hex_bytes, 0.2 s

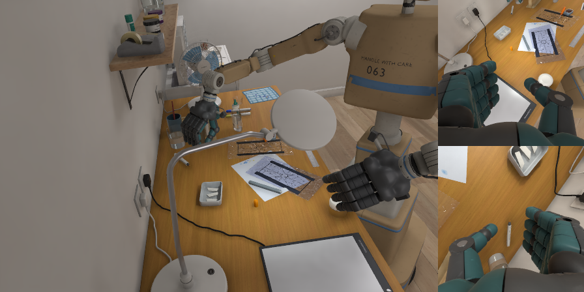R -165 743 1214, -32 91 -27, -69 -42 -59, 60, tips 0 -45 180, 43 41 184, 14 41 184, -14 41 184, -43 41 184. L 293 648 726, -62 64 44, 70 21 68, 60, tips 0 44 180, 43 -41 184, 14 -41 184, -14 -41 184, -43 -41 184. Camera 882, -6 54 84, 99 11 0

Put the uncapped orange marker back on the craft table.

done
